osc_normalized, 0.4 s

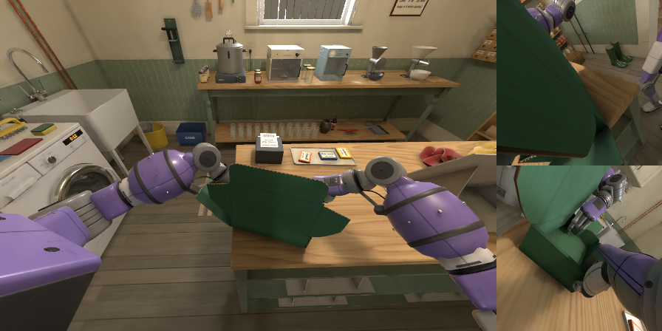R 507 -52 924, 14 13 -98, -12 99 11, 0, tips 16 42 123, 16 60 124, 6 46 62, -10 42 56. L 399 141 915, 0 0 -100, -5 100 0, 31, tips 16 -12 123, 15 -74 125, 6 -44 70, -10 -41 62. Base. Head 20 42. Camera 135 29 1379, 70 26 -67, 35 -94 0

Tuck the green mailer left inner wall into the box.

[0.000, 0.000, 0.000, 0.000, 0.000, 0.000, 1.00, 0.000, 0.000, 0.000, 0.000, 0.000, 0.000, 0.000, 0.000, 0.000, 0.000, 0.000, 0.000, 0.004, -0.001, 0.034, 0.000, 0.000, 0.000, 0.41, -0.015, -0.055, 0.008, 0.000, 0.000, 0.000, 0.000, 0.000, 0.017, 0.000, 0.003, 0.006, 0.000, 0.000, 0.000, 0.000, 0.000]
